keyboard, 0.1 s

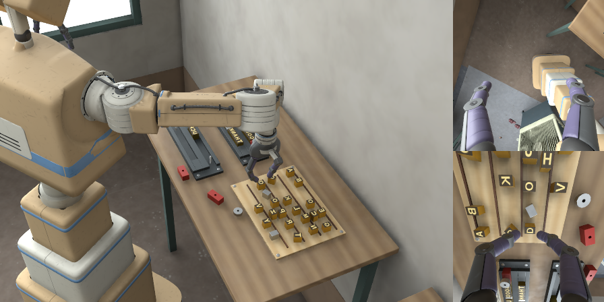R 107 1185 1175, -1 100 0, -92 -1 -40, 28, tips 0 -22 146, 0 22 147. L -557 962 1575, 0 100 0, 86 0 -52, 126, tips 0 75 146, 0 -74 147. Base. Camera 1239, 0 68 73, 100 0 0

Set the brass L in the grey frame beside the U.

R> d16 s17 x1
